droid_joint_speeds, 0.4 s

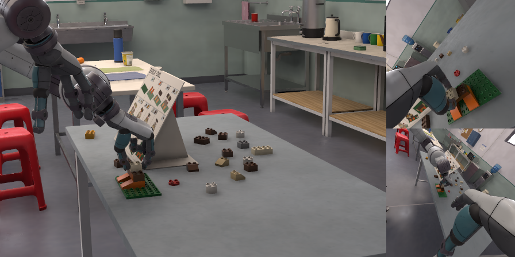R joints -16 58 61 123 -78 90 142, 384 -539 294, 1 0 -100, 66 75 0, 119, tips 21 -14 152, 30 130 154, 6 130 155. L joints 79 11 -84 104 20 -108 78, 608 -130 64, 0 26 -97, -100 -3 -1, 13, tips 19 -34 152, 23 -80 155, 9 -55 79. Torso joints 494. Base. Camera 297 -1836 554, 26 94 -22, 96 -28 -2

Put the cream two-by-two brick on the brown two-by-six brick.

[0.00, -0.01, 0.00, 0.01, 0.00, 0.00, 0.00, 0.00, 0.000, 0.000, 0.000, 0.000, 0.000, 0.000, 0.000, 0.000, 0.000, 0.01, 0.00, 0.01, 0.02, 0.01, -0.02, 0.00, 0.87, -0.003, 0.026, 0.005, -0.002, -0.024, 0.005, 0.000, 0.000, 0.000, 0.001, 0.000, 0.000, 0.000]
